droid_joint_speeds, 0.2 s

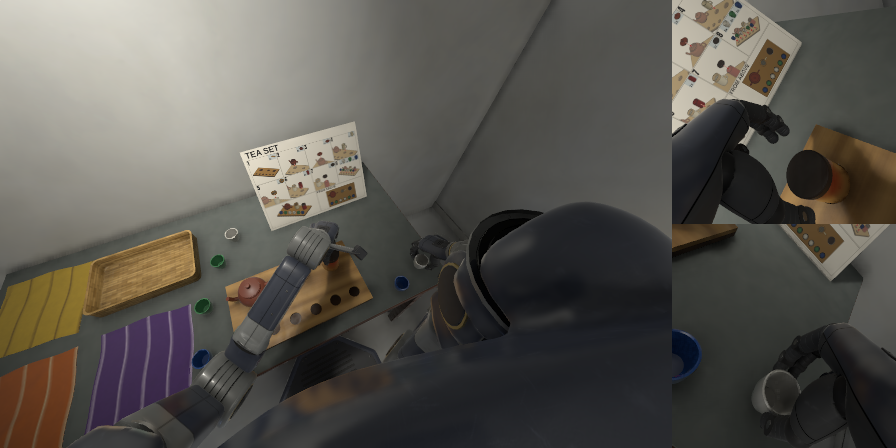R joints 29 -6 41 99 40 -87 -79, 262 -422 50, 0 0 -100, 98 17 0, 38, tips 15 18 124, 24 71 126, 6 71 125, -10 43 56, -22 41 51. L joints -31 22 -26 90 -5 -76 22, 390 -147 138, 0 0 -100, -81 58 0, 77, tips 15 -1 124, 24 -92 126, 7 -92 126, -10 -40 66, -21 -39 59. Torso joints 649. Base. Head -25 56. Camera 95 -31 739, 50 -23 -83, -42 -91 0

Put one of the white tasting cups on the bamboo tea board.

[-0.70, -0.04, 0.64, 0.13, 0.06, -0.07, 0.15, 0.76, 0.000, 0.000, 0.000, 0.000, 0.000, 0.000, 0.000, 0.000, 0.000, 0.000, 0.000, 0.000, 0.000, 0.000, 0.000, 0.05, 0.04, 0.04, 0.08, 0.03, -0.12, -0.05, 0.23, -0.001, -0.011, 0.000, 0.000, 0.006, 0.000, 0.000, 0.006, 0.000, 0.000, 0.000, 0.000, 0.000, 0.000, 0.000, -0.001, 0.000, 0.000, 0.00, 0.00, 0.00]
